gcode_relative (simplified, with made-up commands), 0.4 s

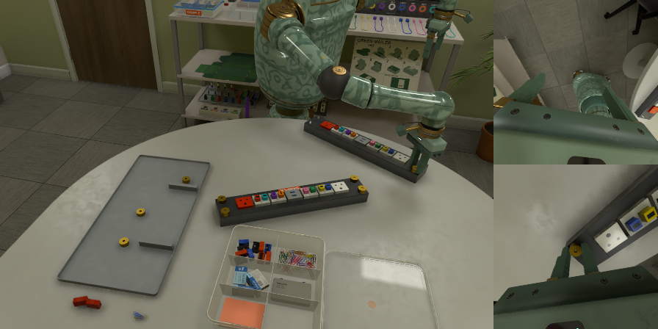R 627 -203 52, 0 -1 -100, -84 54 0, 22. L 435 293 234, 0 0 -100, 0 -100 0, 110. Base. Camera 848 -1253 763, -52 60 -61, 75 66 1

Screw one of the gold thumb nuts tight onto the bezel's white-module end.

T1 G91 G1 X0.1 Y0.4 Z0.0 A-0.4 B-0.2 C-0.1 S32.3
